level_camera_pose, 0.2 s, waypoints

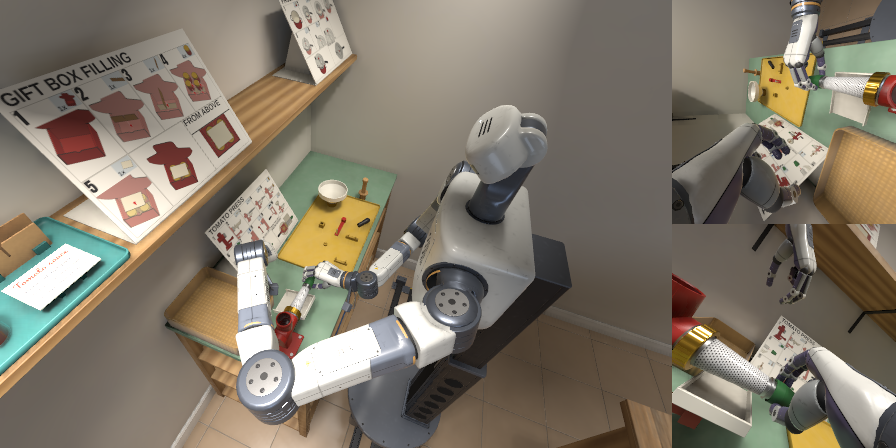R -34 950 630, -57 79 22, -72 -61 33, 28, tips 15 24 124, 24 66 125, 7 66 125, -10 43 56, -22 41 51. L -203 802 584, -55 81 21, -62 -23 -75, 44, tips 15 -17 124, 23 -76 126, 6 -77 125, -10 -40 66, -21 -39 59. Base. Camera 1891, 5 72 70, 100 -6 0
R492738407443579522428439533028t500500500i500500500m500500500r500500500l500500500 L449700396445581521438477425044t500500500i500500500m500500500r500500500l500500500 B500500500

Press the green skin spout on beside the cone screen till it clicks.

R491738406443579522428439533012t503533488i498482495m499486495r500499500 L449700396445581521438477425045t500501500m500499500
